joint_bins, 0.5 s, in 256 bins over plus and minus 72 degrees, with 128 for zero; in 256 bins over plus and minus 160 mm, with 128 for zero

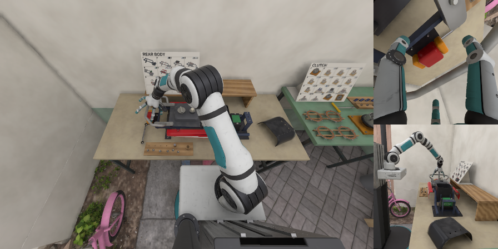R joints -32 44 85 40 41 -87, 582 454 221, 1 50 -87, 0 87 50, 158, tips 0 -90 147, 86 -28 146, 53 73 147, -53 73 147, -86 -28 147. Torso joints 713. Base. Head 0 57. Camera 13 189 906, 54 0 -84, 0 -100 0

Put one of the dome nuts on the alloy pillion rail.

132 118 133 125 134 129 255 128 128 128 128 128 128 128 128 128 128 128 128 128 128 128 128 128 128 128 128 128
